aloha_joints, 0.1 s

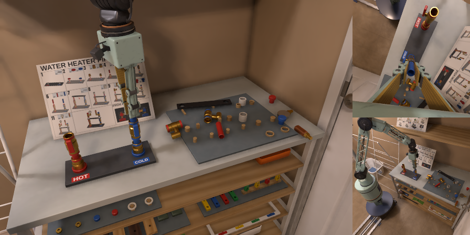R joints 6 24 109 0 46 26, 709 -73 203, 1 0 -100, 52 85 0, 20. Torso joints 11. Base. Camera 137 -496 623, 75 35 -55, 40 -92 -4
[0.106, 0.426, 1.904, 0.000, 0.805, 0.446, 0.12, 0.011, 0.000, 0.000, 0.000]

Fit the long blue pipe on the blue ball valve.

[0.106, 0.430, 1.908, 0.000, 0.797, 0.446, 0.00, 0.011, 0.000, 0.000, 0.000]
